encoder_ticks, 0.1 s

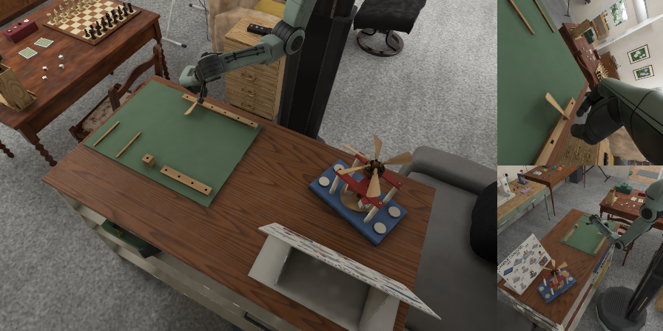R joints 28 14 88 -44 -103 49, 416 -334 977, -41 4 -91, -8 -100 -1, 8, tips 19 36 148, 21 75 150, 8 52 90, -13 48 79. Torso joints 835. Base. Camera 1226 194 1851, -53 -20 -82, -38 92 2
2361,2206,3047,1550,879,2608,8,19,36,148,21,75,150,8,52,90,-13,48,79,835,0,0,2048

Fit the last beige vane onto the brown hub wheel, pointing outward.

2385,2214,3001,1553,914,2632,8,19,36,148,20,75,150,8,52,90,-13,48,79,835,0,0,2048
